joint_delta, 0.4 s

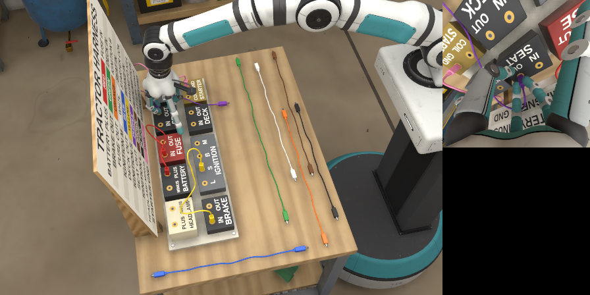R joints 11 64 47 1 64 -11, 797 -140 93, 9 0 -100, 100 0 9, 23, tips 0 -18 146, 112 -37 129, 11 17 148, -11 17 148, -111 -36 131. Torso joints 745. Base. Camera 732 747 1171, -6 -55 -84, -98 18 -5

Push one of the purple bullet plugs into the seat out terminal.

R502480544500474499514t500486500i500500500m487511490r512508490l497499497
